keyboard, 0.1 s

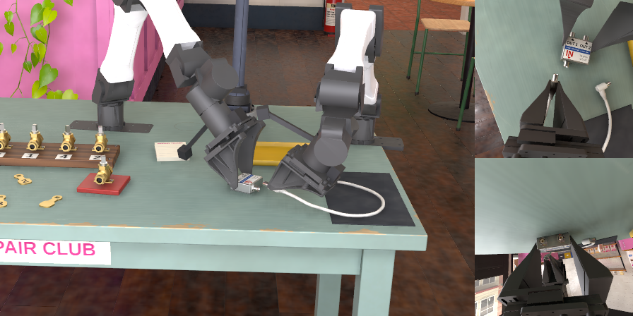R 21 574 1464, 60 73 -33, 48 0 88, 54. L 85 552 1392, -43 88 22, 46 0 89, 13. Camera 1390, 1 34 94, 100 -3 0

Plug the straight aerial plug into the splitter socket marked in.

R> x10 L> d3 f2 w7 e1 x10
